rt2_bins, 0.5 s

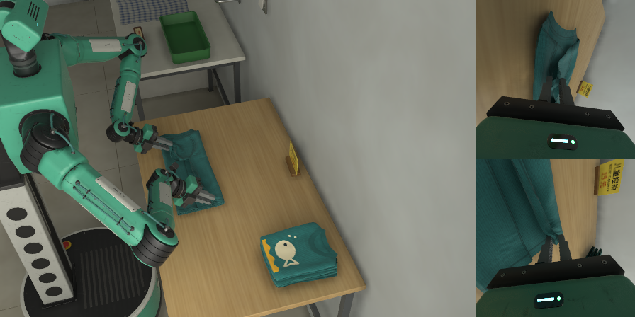R 525 -187 33, 77 0 -64, 64 -2 77, 14. L 434 129 38, 82 0 -57, 57 -1 82, 15. Base. Camera 319 -1431 1438, 18 70 -69, 96 -27 -3

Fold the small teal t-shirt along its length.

0 120 128 130 128 134 128 219 119 128 130 128 135 128 218 128 128 128
